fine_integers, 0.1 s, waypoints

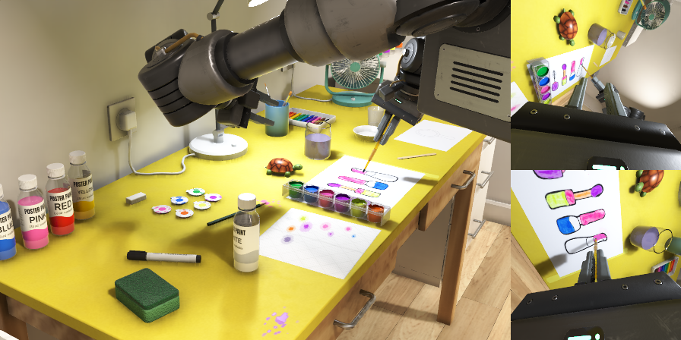R 539 -202 96, 33 15 -93, 85 38 36, 6. L 625 54 178, 5 -88 -46, 27 -44 86, 33. Camera -398 806 591, 75 -53 -40, -57 -82 1
53880,-20183,9558,15823,24412,4515,551,62537,5397,17800,20335,3061,-1157,3286

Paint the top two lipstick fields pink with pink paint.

53543,-20248,10249,15864,24489,4377,46,62551,5336,17799,20375,3002,-1115,3286
